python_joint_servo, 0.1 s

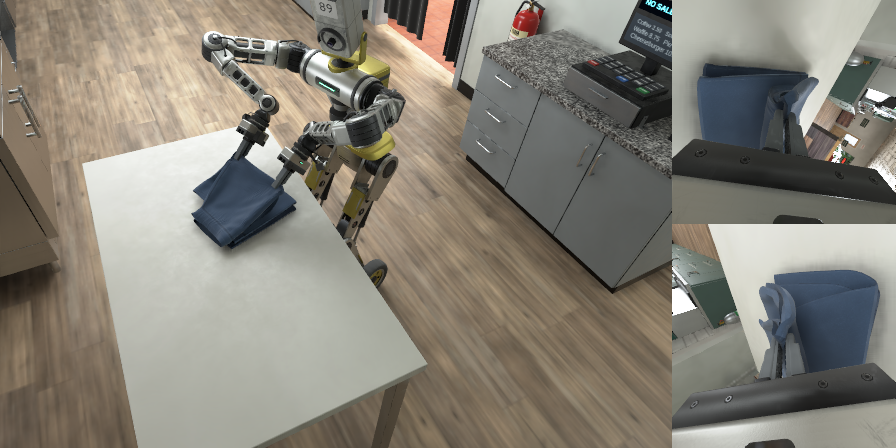R joints 105 36 -121 138 -149 77 24, 426 -108 921, 75 7 -65, -66 -1 -76, 7. L joints 112 27 -127 136 -145 77 34, 423 94 921, 76 -4 -65, 65 1 76, 5. Torso joints 368. Base. Camera 1122 1037 1937, -51 -48 -72, -71 70 3
right.servo_j([1.837, 0.634, -2.118, 2.401, -2.597, 1.352, 0.420])
right.gripper.move(0.007)
left.servo_j([1.950, 0.477, -2.211, 2.381, -2.528, 1.347, 0.594])
left.gripper.move(0.005)
torso.move(0.368)
base.move(0.000, 0.000, 0.000)

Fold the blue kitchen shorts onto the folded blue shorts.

right.servo_j([1.791, 0.614, -2.140, 2.424, -2.644, 1.403, 0.461])
left.servo_j([1.905, 0.455, -2.230, 2.403, -2.569, 1.393, 0.633])
left.gripper.move(0.000)
